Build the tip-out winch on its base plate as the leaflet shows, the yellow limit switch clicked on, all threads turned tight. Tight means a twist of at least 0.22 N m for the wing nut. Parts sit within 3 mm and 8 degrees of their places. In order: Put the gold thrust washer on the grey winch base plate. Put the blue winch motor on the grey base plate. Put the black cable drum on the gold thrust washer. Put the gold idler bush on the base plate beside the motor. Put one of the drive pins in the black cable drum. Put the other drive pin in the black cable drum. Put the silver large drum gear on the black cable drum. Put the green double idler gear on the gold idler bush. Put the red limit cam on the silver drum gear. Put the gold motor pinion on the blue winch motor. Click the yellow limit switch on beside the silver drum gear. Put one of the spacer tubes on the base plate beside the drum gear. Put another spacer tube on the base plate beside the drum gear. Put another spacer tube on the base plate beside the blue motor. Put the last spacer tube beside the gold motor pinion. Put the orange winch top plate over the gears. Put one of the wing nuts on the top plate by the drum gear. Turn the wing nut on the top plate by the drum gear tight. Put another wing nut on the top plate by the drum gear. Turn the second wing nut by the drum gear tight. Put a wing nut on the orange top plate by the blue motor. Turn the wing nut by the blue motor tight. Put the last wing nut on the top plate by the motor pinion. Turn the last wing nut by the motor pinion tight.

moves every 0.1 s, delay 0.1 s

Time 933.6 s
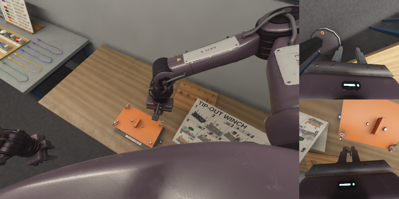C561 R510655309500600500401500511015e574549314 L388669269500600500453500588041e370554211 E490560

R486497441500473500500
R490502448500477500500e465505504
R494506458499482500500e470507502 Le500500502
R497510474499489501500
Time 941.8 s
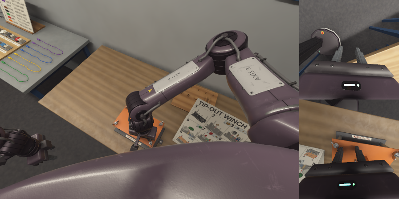C561 R494665285500600499403500524038e554564316 L388669269500600500453500588041e370554212 E490560

R517500491501494500500
R512499488500495500500
R505499479500495500500
R499500470500494500500e480505499
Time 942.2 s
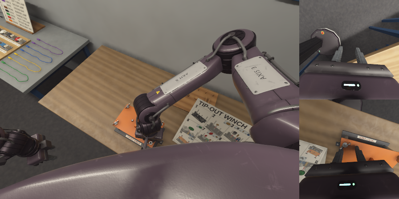C561 R500665283499600500401499516038e558563316 L388669269500600500453500588041e370554212 E490560

R495500473500494499500
R491499484500495500500
R485499494500495500500
R482500499500495500500
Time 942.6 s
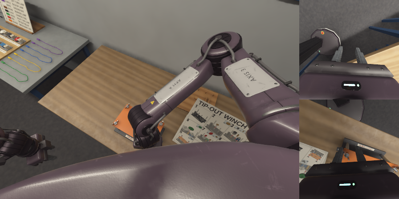C561 R498665273500600500400500508038e550565316 L388668269500600500453500588041e370554211 E490560

R485500502500495501500
R490500506500494501500
R495499518500495500500
R499499526500495500500
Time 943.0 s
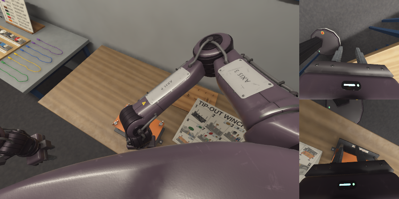C561 R492665274500600500400500500038e545565315 L388668269500600500453500588041e370554212 E490560

R503500522500494501500
R508500513500494501500
R515500506501495500500
R520500501501495500500
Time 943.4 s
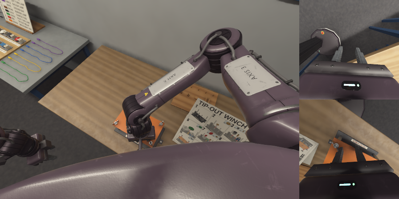C561 R492665283500600499400499491038e550562316 L388668269500600500453500588041e370554212 E490560

R519500497500494500500
R515500492500494500500
R511500481500495500500e496499500
R509500471500495499500
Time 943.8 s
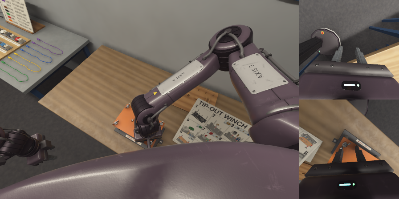C561 R499666282499600500402499483038e555561316 L388668269500600500453500588041e370554211 E490560

R504499473500495499500
R497499482500494500500
R489500488500494500500
R484500492500495500500
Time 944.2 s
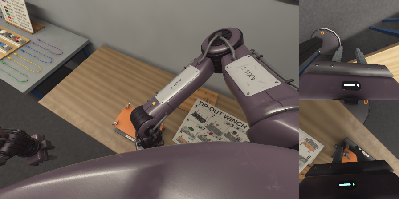C561 R500666273500600500403500476038e549562316 L388669269500600500453500588041e370554211 E490560

R484500496500495501500
R487499502500495501500
R489499514500495500500
R490499524500495500500
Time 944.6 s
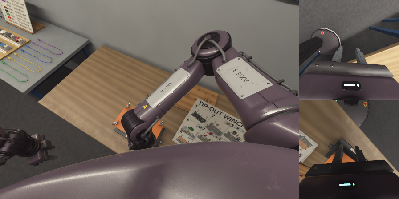C561 R494666271500600500406500467038e543563315 L388669269500600500453500588041e370554212 E490560

R496500522500495501500
R503500515500494501500
R512500510500494500500
R519499507501495500500
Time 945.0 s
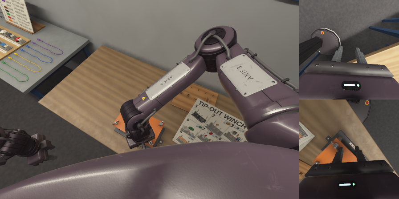C561 R492666279500600499409499459038e546561316 L388669269500600500453500588041e370554212 E490560

R519500503501495500500
R516500497500494500500
R517500485500494500500
R518500475500495500500
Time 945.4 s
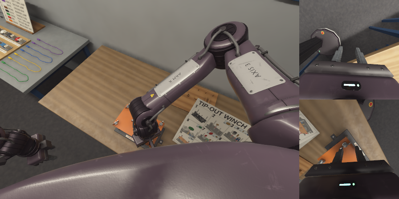C561 R498666281499600499413499452038e551559317 L388669269500600500453500588041e370554212 E490560

R512500476500495499500
R504499485500495499500e490500500
R500499503500497500500e498493501
R499500518e509492502
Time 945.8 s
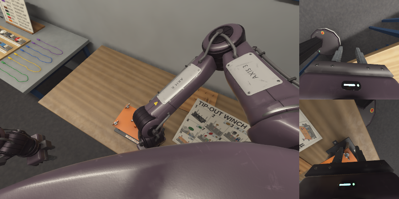C561 R502666273500600500417500445038e550560316 L388668269500600500453500588041e370554211 E490560

R500500517
hold
R501499500
R501499498500500500462
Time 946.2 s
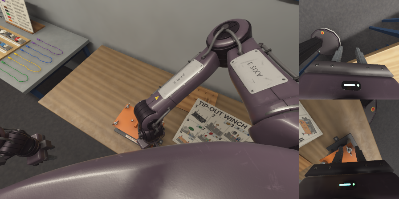C561 R502666278500600500417500444038e552557316 L388669269500600500453500588041e370554211 E490560

hold
R501500499
hold
hold
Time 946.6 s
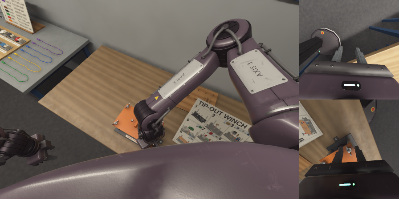C561 R502666278500600500417500444038e552558317 L388668269500600500453500588041e370554212 E490560

hold
hold
hold
hold
hold
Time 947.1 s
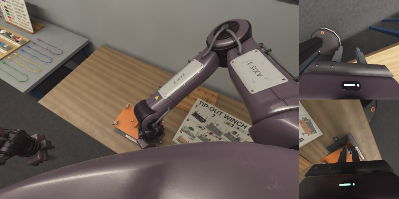C561 R502666278500600500417500444015e552558317 L388668269500600500453500588041e370554211 E490560

R501500499500514500500
R501500499500529500500
R501500499500534500500
R501500499500533500500
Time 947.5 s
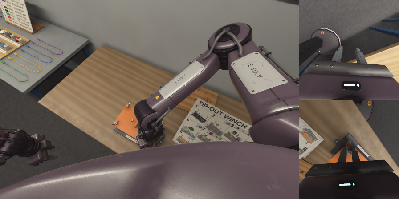C561 R502666278500600500405500469015e554560316 L388668269500600500453500588041e370554211 E490560

R501499499500533500500
R501499499500534500500e505507499
R501500499500534500500
R501500499500533500500
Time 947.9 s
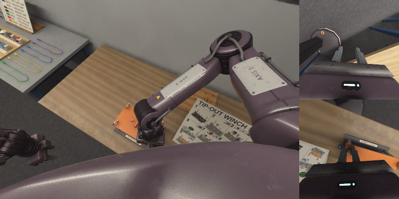C561 R502666278500600500402500518015e557564316 L388668269500600500453500588041e370554211 E490560

R501500499500524500500
R501500499500514500500
R501500499500509500500
R501500499500509500500
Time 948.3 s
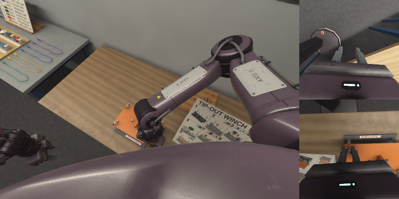C561 R502666278500600500410500544015e558567315 L388668269500600500453500588041e370554211 E490560

R501500499500499500500
hold
hold
hold
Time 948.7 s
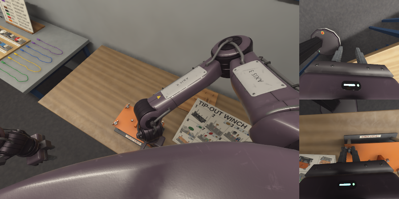C561 R502666278500600500411500546015e558567315 L388668269500600500453500588041e370554211 E490560

hold
R501500499500500500518
hold
hold
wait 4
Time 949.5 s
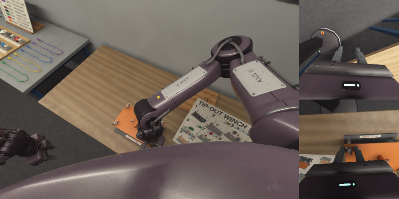C561 R502666278500600500411500546033e558567315 L388668269500600500453500588041e370554212 E490560

hold
R502499499500500500467
R502499500501501500500
R501499500501507500500
R501500499500514500500
R501500499500518500500
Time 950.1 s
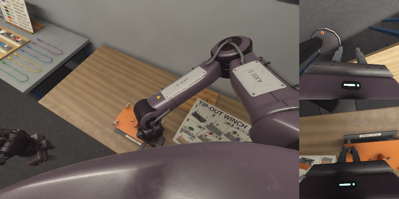C561 R502666278500600500415500552017e558567315 L388668269500600500453500588041e370554211 E490560

R501500499500518501500
R501500499500512501500
R501500499500506500500
hold
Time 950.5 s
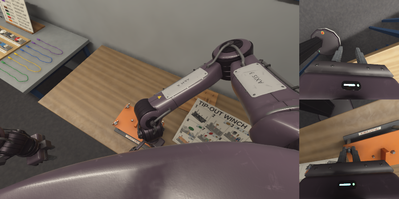C561 R502666278500600500425500566016e560569315 L388668269500600500453500588041e370554211 E490560

hold
R501500499500503500516
hold
hold
hold
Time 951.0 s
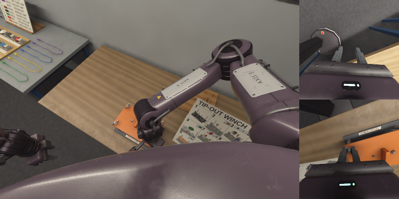C561 R502666278500600500425500567020e559569315 L388668269500600500453500588041e370554211 E490560

hold
hold
hold
hold
R502485499
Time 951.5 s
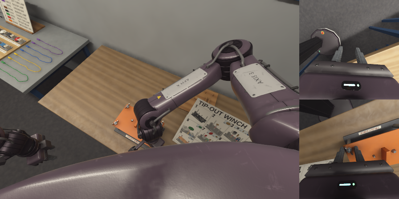C561 R502666278500600500427500568032e560569315 L388668269500600500453500588041e370554211 E490560

R504471500e500473506
R510462504e504457507
R516460507e512450505
R517469507e517462500 Le499500503
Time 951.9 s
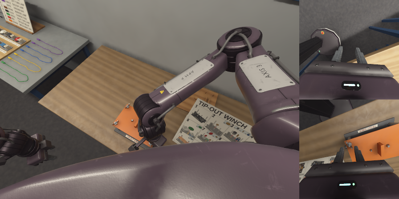C561 R503658279500600500427500568032e560559316 L388669269500600500453500588041e370554212 E490560

R514481506e517480498
R508492503e509493499
Le500499502
hold
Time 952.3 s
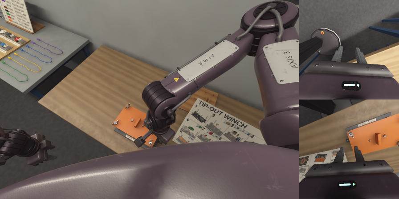C561 R509646282500600500427500568032e567548316 L388669269500600500453500588041e370554212 E490560

hold
hold
hold
hold
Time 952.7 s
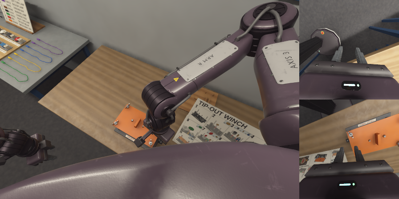C561 R509646282500600500427500568032e567548316 L388668269500600500453500588041e370554211 E490560

R502500499
hold
hold
hold
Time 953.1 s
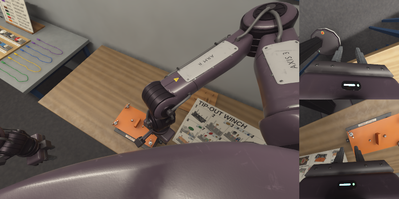C561 R509646282500600500427500568032e567548316 L388668269500600500453500588041e370554211 E490560

hold
hold
hold
hold
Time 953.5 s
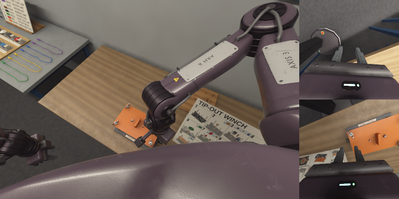C561 R509646282500600500427500568032e567548316 L388668269500600500453500588041e370554211 E490560

hold
hold
hold
hold
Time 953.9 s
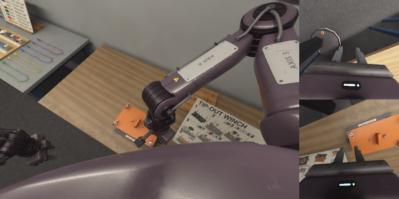C561 R509646282500600500427500568032e567548316 L388668269500600500453500588041e370554211 E490560

done
